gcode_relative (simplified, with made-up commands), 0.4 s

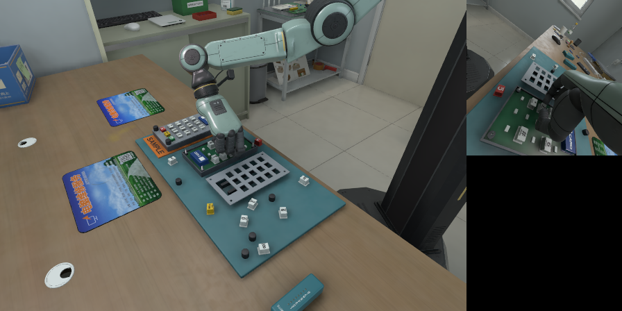R 621 73 31, -2 2 -100, -42 91 2, 5, tips 23 38 127, 24 71 131, 8 53 77, -13 51 69. Base. Camera 656 705 522, -6 -78 -62, -100 9 -2

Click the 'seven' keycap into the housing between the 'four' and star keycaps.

G91 G1 X0.6 Y-0.2 Z9.6 A0.4 B0.1 C0.0 S6.5
M100 (thumb) -0.1 -4.1 0.1
M100 (index) -0.7 5.4 1.5
M100 (middle) 0.0 -1.8 -0.1
M100 (ring) 0.0 -1.8 -0.1
